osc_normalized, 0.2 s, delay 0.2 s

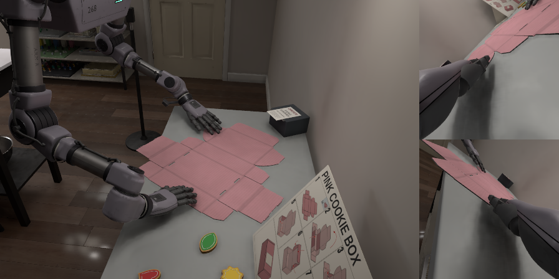R 372 -225 765, 8 23 -97, 31 92 24, 30, tips 56 104 75, 30 143 97, 5 154 101, -20 144 98, -44 122 85. L 272 238 765, 23 -7 -97, -91 33 -24, 30, tips 55 -104 74, 30 -143 97, 5 -154 101, -20 -144 99, -44 -122 85. Base. Camera 745 -813 1506, -31 77 -56, 92 39 2

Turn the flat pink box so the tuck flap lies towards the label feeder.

[-0.121, 0.021, 0.005, 0.003, -0.003, -0.033, 0.69, 0.000, 0.000, 0.000, 0.003, 0.008, -0.013, 0.000, 0.000, 0.000, 0.000, 0.000, 0.000, 0.000, 0.000, 0.000, -0.014, 0.039, 0.001, -0.002, 0.000, -0.051, 0.68, 0.000, 0.000, 0.000, 0.000, 0.009, 0.013, 0.000, 0.008, 0.004, 0.000, -0.008, -0.015, 0.000, 0.000, 0.000, 0.000, 0.000, 0.000]
